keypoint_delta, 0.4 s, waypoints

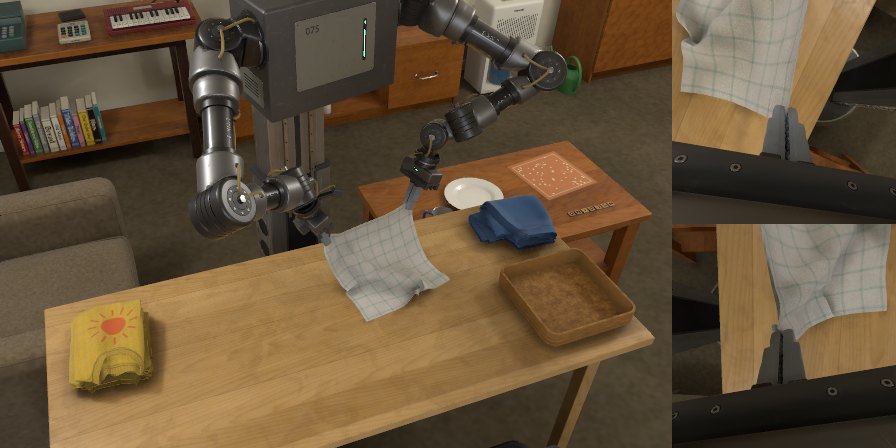R -26 1120 1280, 32 93 18, 55 -3 -84, 2. L 198 1120 1426, -30 93 -23, -54 3 84, 2. Base. Camera 2037, 0 64 77, 100 0 0

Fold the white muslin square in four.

R490500512496499509491501516 L492500513495499508490502516 B500500500
